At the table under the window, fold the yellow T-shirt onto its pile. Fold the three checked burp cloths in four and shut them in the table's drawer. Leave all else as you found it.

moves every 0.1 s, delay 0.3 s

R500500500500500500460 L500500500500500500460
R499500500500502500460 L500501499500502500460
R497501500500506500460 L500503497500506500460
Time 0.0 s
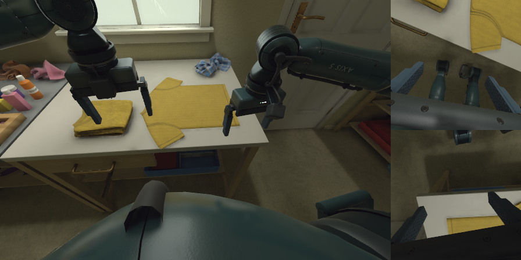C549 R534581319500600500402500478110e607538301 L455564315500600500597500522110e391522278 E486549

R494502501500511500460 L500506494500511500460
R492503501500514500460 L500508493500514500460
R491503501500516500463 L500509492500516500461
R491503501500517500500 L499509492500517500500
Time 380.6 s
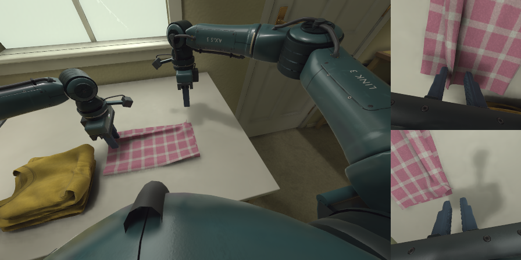C549 R490588357503599487494513599017e552529323 L431603325500600500524500403030e381538270 E486548

hold
L501500498
L501501496
L501501495
L501502495500501500500
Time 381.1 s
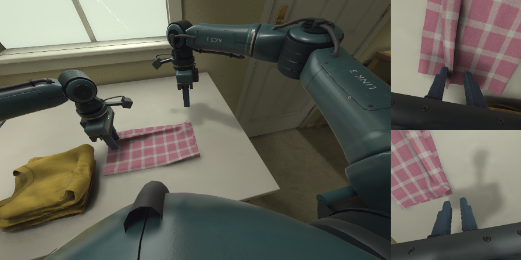C549 R490588357503599487494513599017e552529323 L431603324500600500524500403030e381538269 E486548

L501503496501501500500e497498498
L501503497e499499499
L501503497e499500499
L500504498e500501500
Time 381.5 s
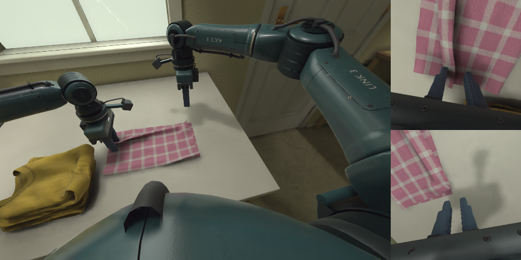C549 R490588357503599487494513599017e552529323 L432604322500600500523500403030e380539269 E486548

L500504499
hold
L500501500
hold
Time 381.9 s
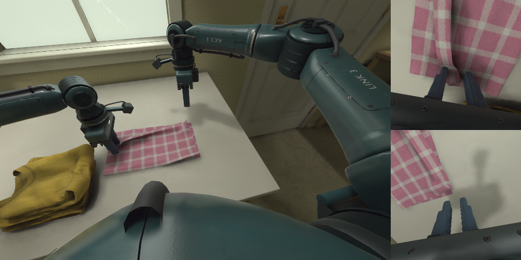C549 R490588357503599487494513599017e552530323 L432605321500600501523501403030e380538268 E486548

hold
L500501500
hold
L500501500
L500501500
L500502500
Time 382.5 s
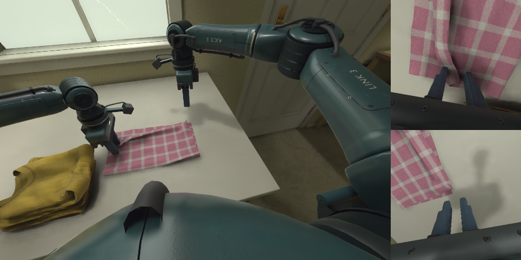C549 R490588357503599487494513599017e552529323 L432606321500600501523501403030e380539268 E486548

L500502500
hold
hold
hold
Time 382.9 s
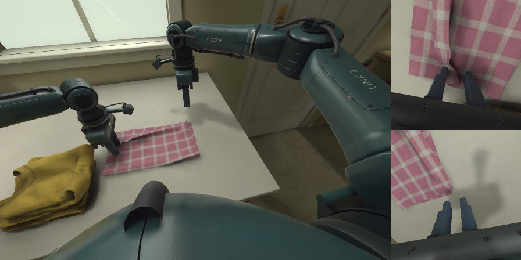C549 R490588357503599487494513599017e552529323 L432606321500600501523501403030e380539268 E486548

L500501500
L500502500
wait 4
L499502504500500500540
L497502511500500500540
L495502515500500500540
L495502516499500500540
L496501512500500500533
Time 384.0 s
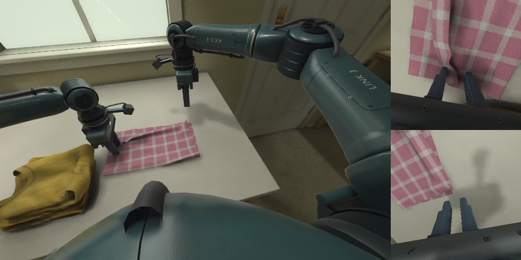C549 R490588357503599487494513599017e552530323 L432606322500600501523501403034e380539269 E486548

hold
hold
hold
hold
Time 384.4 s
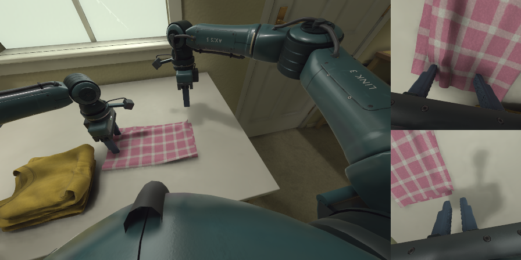C549 R490588357503599487494513599017e552529323 L430606328500600501523501403075e382539271 E486548

hold
L499502502500500500514
L498502505
L498502506
hold
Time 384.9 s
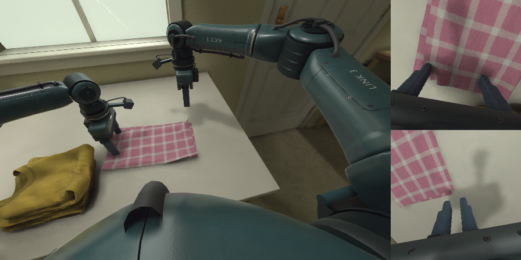C549 R490588357503599487494513599017e552529323 L430606328500600501523501403085e382539271 E486548

hold
hold
L499495500
L498487500
L499477501501497499500
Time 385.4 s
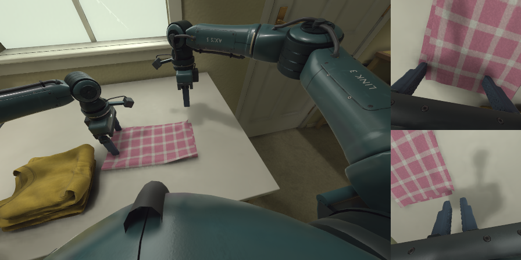C549 R490588357503599487494513599017e552529323 L430606330500600501523501403099e383540272 E486548

L500472500502494500500
L502471498504490500500
L503474497506488501500
L504477496507488501500
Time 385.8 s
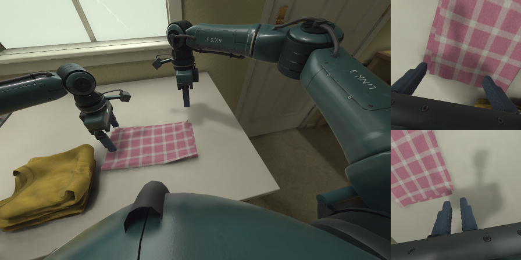C549 R490588357503599487494513599017e552530323 L429600330500600502526501403099e382538271 E486548

L505481494506489501500
L504486495504492500500
L503491496503494500500e499491497
L502496498e500494499
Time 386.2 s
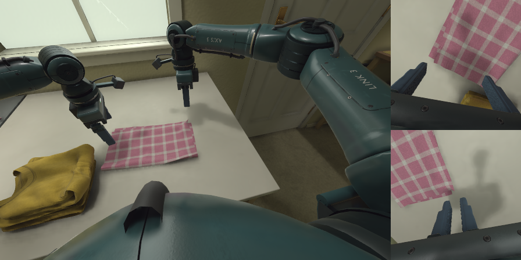C549 R490588357503599487494513599017e552529323 L431589328498599510541510409099e380533268 E486548

hold
L500500500
hold
R500500500500501500517 L501500500500500500493
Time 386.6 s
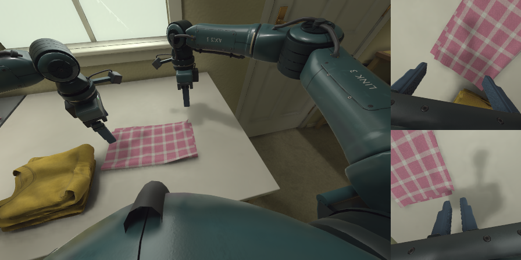C549 R490587357503599487494513599017e552530323 L432586326497599514548514413099e379530267 E486548

R500500500501504500500 L504500499501497500500
R500500499502507500500 L508500498502495499493
R499500499503511500500 L512500497503492498500
R499501498503515501500e507493499 L515500496504489498493
R499501498503516501500 L517500496504488498500
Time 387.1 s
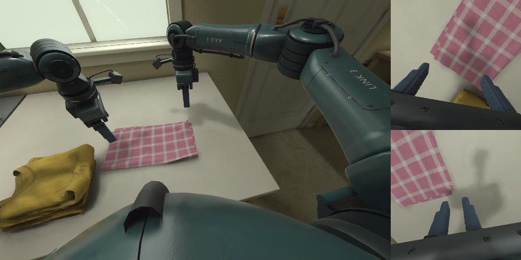C549 R490588357503599488498512599032e553529323 L433586326497599514550514415088e380530267 E486548

R499501498504516500500 L519500496504488498493
R499501498504516500500 L519501497504488498500
R500502497504516500500 L519501497504488497493
R500502497503516501500 L520500497504489497500
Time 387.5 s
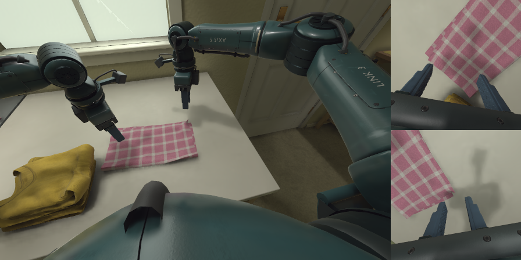C549 R490588356500600491515509598034e555527323 L438586325497598519561517423079e380530268 E486548

R499502497503515501500 L521500496504489498493
R499501498504515500500 L521501496505488498500
R499502497504516500500 L521501496505488498493
R499503496504516500500 L521500497504488498500e512495512
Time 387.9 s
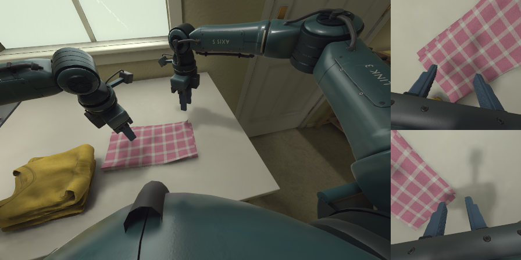C549 R489589355499600497538503592034e557526323 L446586323497597524574518436065e383530272 E486548

R500503497503516500500 L522500497504488498493
R500502497503516501500 L522501497504488497500
R500502496503516501500 L522502496504488496493
R499504496504515502500 L523503496504488495500
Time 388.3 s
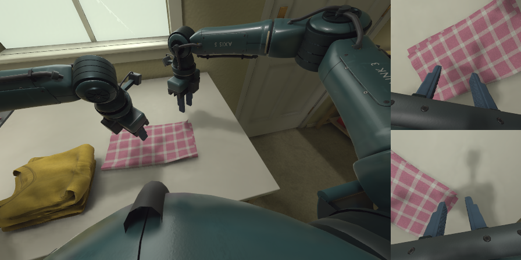C549 R489590354498600503558499581034e559525322 L455586322495595530585520451051e389530277 E486548

R499505496503515502500 L525504496504487495496
R500506495503516503500 L526505497504487495500
R499506495503516503500 L526505497505487495500
R499507495503516503500 L527507497505487494500
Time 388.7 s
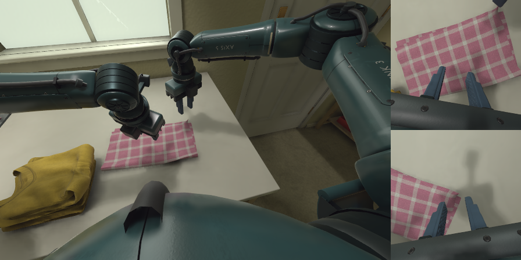C549 R489591353498600508576496565034e560524322 L465587320494594535593517468037e395530283 E486548

R499508495503516502500 L527508497504487494500
R500509495502516502500 L527509497504487495500
R499509494502515503500 L528510497504488495500e527506512
R500508494503514503500e500499500 L526509498504489495500
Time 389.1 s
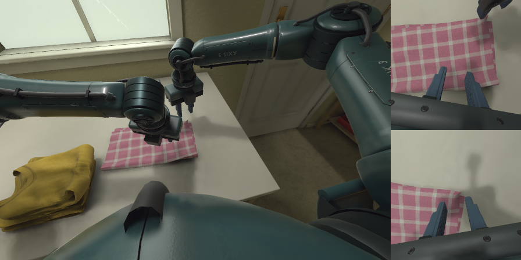C549 R488593351496599514589497546034e562524322 L476589319494591540599511488033e405533289 E486548

R500507495502512502500 L523508498504490496500
R499505497502509501500 L517505498503492497500
R500506497501506501500 L512506498501495497500
R500502499501503501500 L506502500501497498500
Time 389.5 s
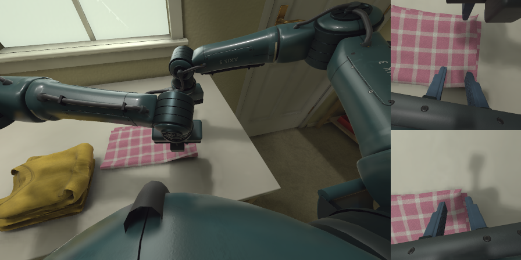C549 R488596348496598518597499525034e562524322 L487592317494590544600504506033e416535294 E486548

R501500500500501500500
R500500500
hold
hold
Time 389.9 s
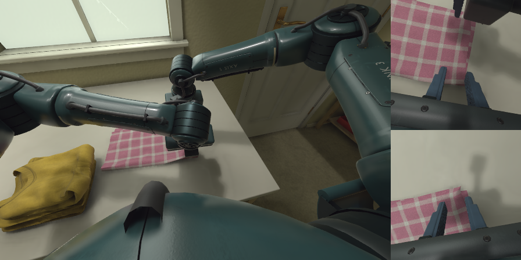C549 R488599347496598521599500515034e562524322 L493595317493588546599500515033e422538295 E486548

hold
R500503500 L500504500
R500505500 L500508499
R500508500 L501512499
R499510500 L501514498
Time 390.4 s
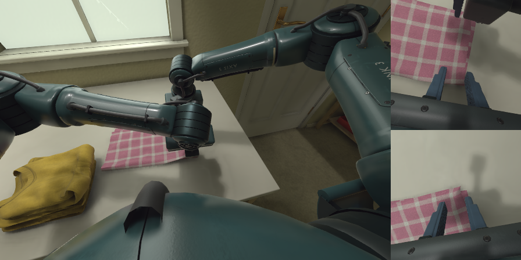C549 R488599347497598520599500515034e561524322 L493595317493588546599500515033e422538295 E486548

R499511500 L501514498
R499509500 L501512499
R500507500 L501509499
R500504500 L500506499
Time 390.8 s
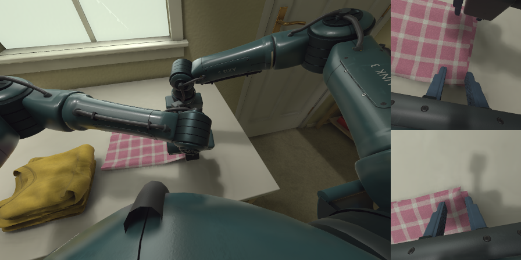C549 R488602347497598520599500515034e561526322 L493600316493588546599500515033e423541296 E486548

R500502500
L500501500
L500501500
hold
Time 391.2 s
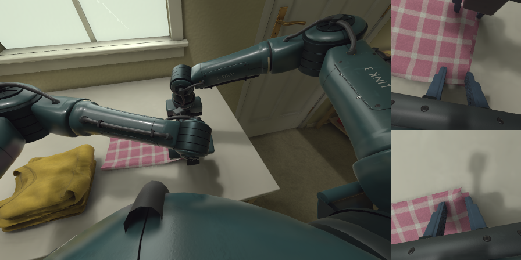C549 R488605347497598520599500515034e560528323 L494604316493588546599500515033e423543295 E486548

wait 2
R500501500 L500501500
R500502500 L500502501
R500503501
R500504501 L500502501
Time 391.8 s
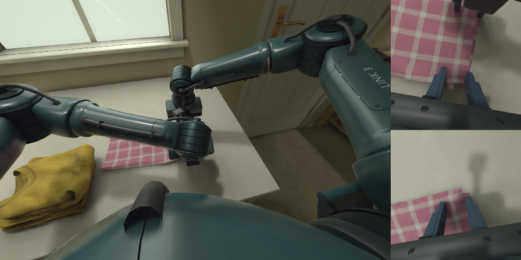C549 R488605347497598520599500515034e560528323 L493604316493588546599500515033e423544295 E486548

L500502501
L500503501
L499503501
hold
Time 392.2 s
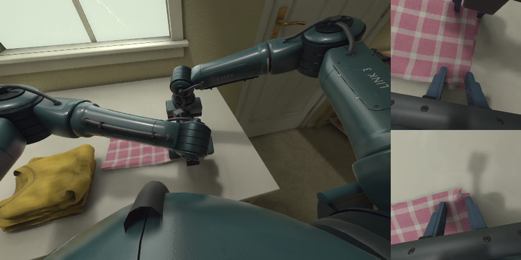C549 R488606348497598520599500515034e560528323 L493605316493588546599500515033e423544296 E486548

L500501501
hold
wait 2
R500503500500501500493 L500501501500500500493
hold
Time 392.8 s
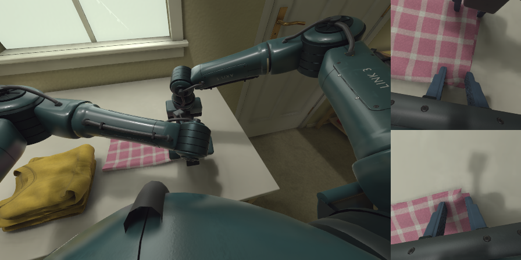C549 R488606348497598520599500515034e560528323 L493606317493588546599500515033e423544296 E486548

R500504500500500500493 L499502501500500501493
L499502501
R500503500500500500493 L499502501500500500493
hold
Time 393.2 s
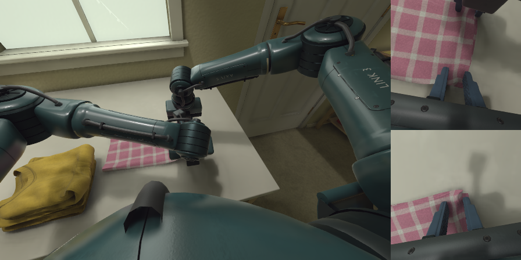C549 R488606348497598521599500514023e560528323 L493606317493588546599500515022e423544296 E486548

R500504500500500500494 L499502501499500500495
hold
R500504500499500500496 L499503501500500500497
hold
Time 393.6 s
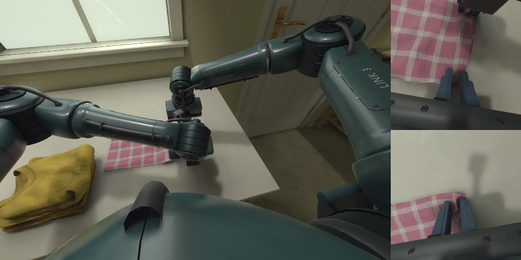C549 R488606348497598521599500514012e560528323 L493606317493588547599500515010e423544296 E486548

R500503500500500500497 L499503500500500500497
hold
R501504501
L500503501499500501500
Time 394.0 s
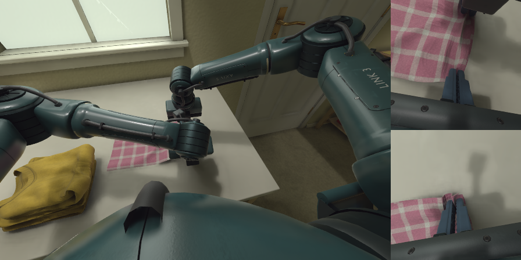C549 R488606348497598521599500514003e560528323 L493606317494588547599500514001e423544296 E486548

hold
hold
hold
hold
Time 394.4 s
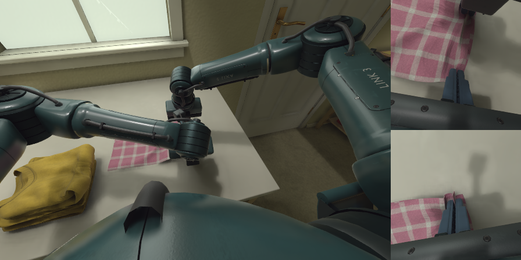C549 R488606348497598521599500515003e560528323 L493606317493588547599500514001e423544296 E486548

hold
hold
R501503500
hold
R501504501
L499503500
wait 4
R502500501499500499500 L501499501
R504496501 L503495501498500500500
R506491502498500500500 L505489501
R507486501498500500500 L506485501498499499500
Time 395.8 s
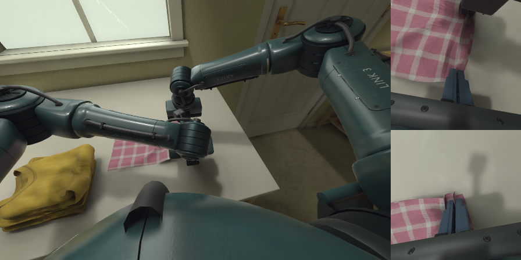C549 R488606348497598521599500515003e560528323 L493606317493588547599500514001e423544296 E486548

R506485501 L506486501
R505488501499500499500 L505488501
R504491500 L504490501499500500500
R503493501499500500500 L503493501
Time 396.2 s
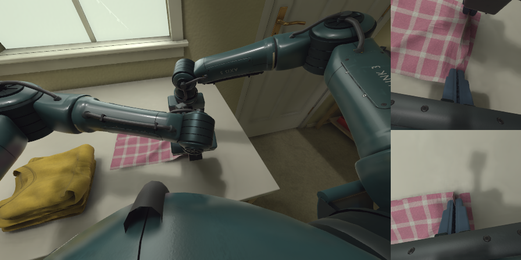C549 R490601348497598518599500515003e562527322 L495601317493590544599500515001e424543296 E486548

hold
hold
hold
hold
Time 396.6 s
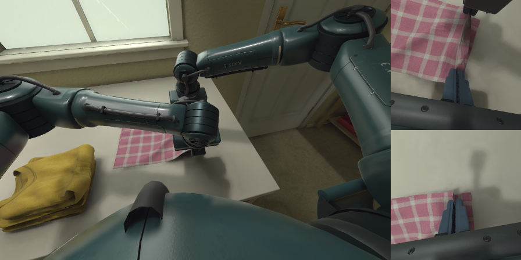C549 R492598348498599517599500515003e564525322 L497597317493590543599500515001e426541296 E486548

R500503499 L500502499
R500507499500502500500 L500504499
R501511499500503500500 L501506500
R501512499500503500500 L501507500
R501512499500503500500 L501508500
R501511499500503500500 L501507500
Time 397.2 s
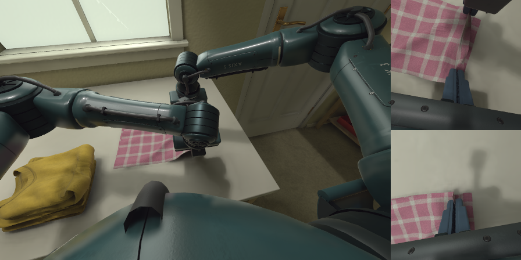C549 R492599348498599517599500514003e564525322 L497598317493590543599500515001e426541296 E486548

R501508499 L501505500
R501505499501501500500 L500503500
R500503500 L500502500
R500501500500501499500
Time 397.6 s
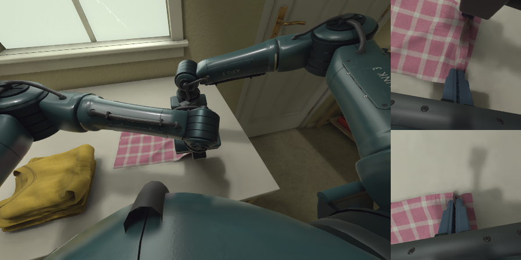C549 R492604347498599517600500509003e564528322 L498601317493590543599500515001e427543296 E486548

hold
R500500500500500500500
R500500500500500500540
R500500500500500500540
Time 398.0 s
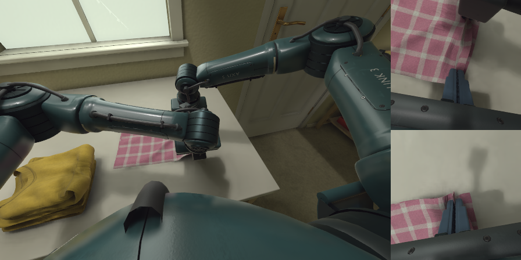C549 R492605347499598517600499508003e563528322 L498602317493590543599500515001e427544296 E486548

R500500500500500500540
hold
hold
hold
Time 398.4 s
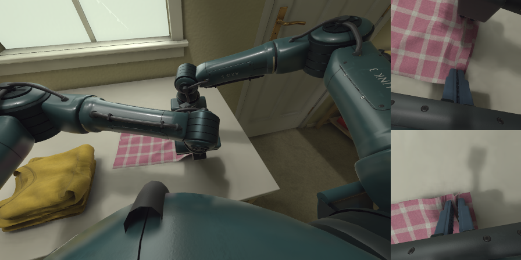C549 R492605347499598517600499508015e563528322 L498602317493590543599500515001e427544296 E486548

hold
hold
hold
hold
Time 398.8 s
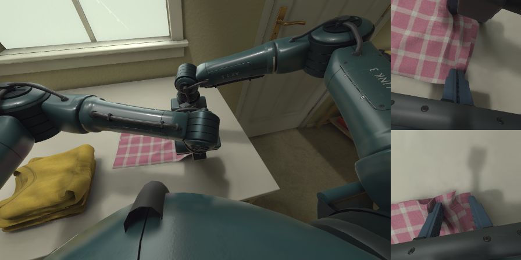C549 R492605347499598517600499508046e563528322 L498602317493590543599500515001e427544296 E486548

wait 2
R500501500
R500502501
R500503501
R500503500
R500504500
L500500500
hold
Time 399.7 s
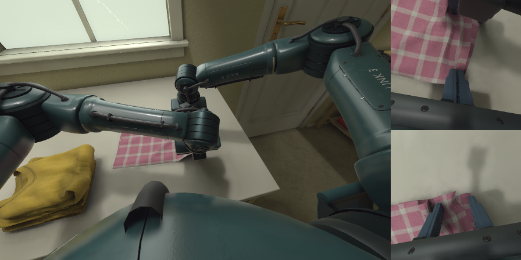C549 R492606348499598517600499508046e563528322 L498602317493590543599500515001e427544296 E486548

hold
hold
R500500500
R500496500499500500500
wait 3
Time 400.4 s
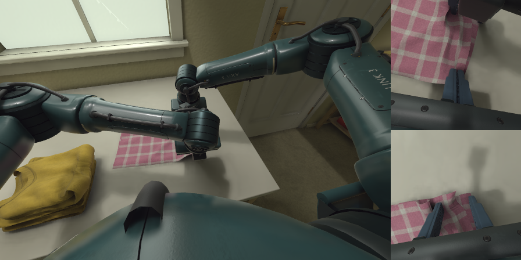C549 R492606348499598517600500508046e563529322 L498602317493590543599500515001e427544296 E486548

R500501500501500500500
R500502500501500501500
R500502500
hold
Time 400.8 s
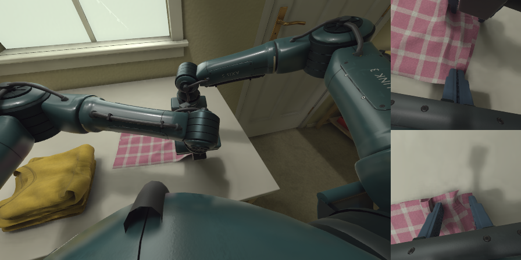C549 R492605348499599517600500508046e564528322 L498602317493590543599500515001e427544296 E486548

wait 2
R500501500
R500502500
R500503500
R500504501
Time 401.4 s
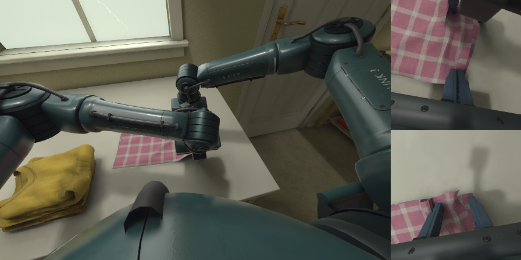C549 R492606348498598518600501508046e564528322 L498602317493590543599500515001e427544296 E486548

hold
hold
hold
R501504500500500500493
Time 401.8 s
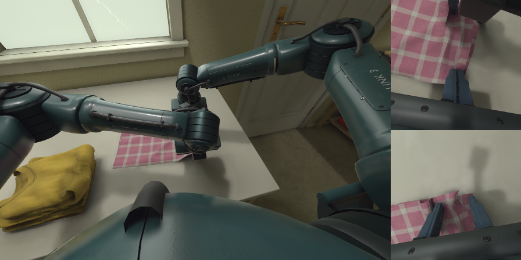C549 R492606348498598518600501508046e564529323 L498602317493590543599500515001e427544296 E486548

hold
R501504500500500500493
hold
R501504500500500499493
hold
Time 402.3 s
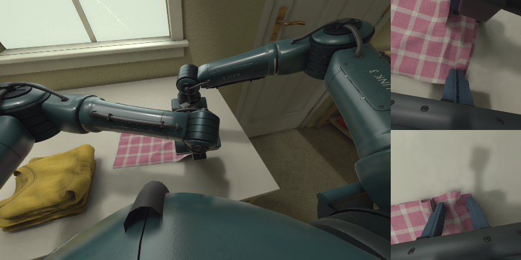C549 R492606348497598518600501508035e564529322 L498602317493590543599500515001e427544296 E486548

R501503500500500499493
hold
R501504500499500500493
hold
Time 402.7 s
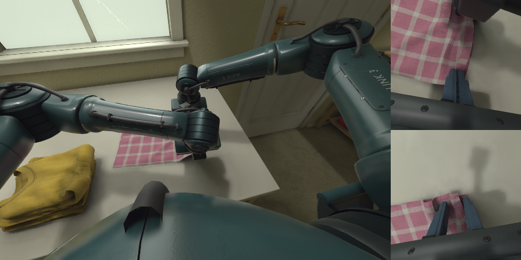C549 R492606348497598518600501508023e564529322 L498602317493590543599500515001e427544296 E486548

R502504500500500499495
hold
R501504500500500499497
hold
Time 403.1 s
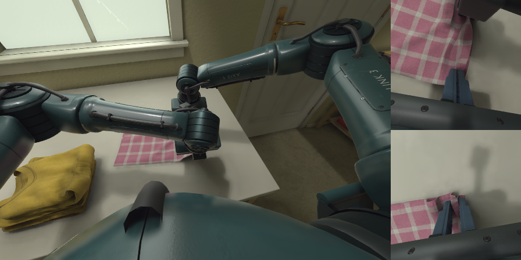C549 R492606348497598517600502508010e564529322 L498602317493590543599500515001e427544296 E486548

R500504499500500500497
hold
hold
R501503500
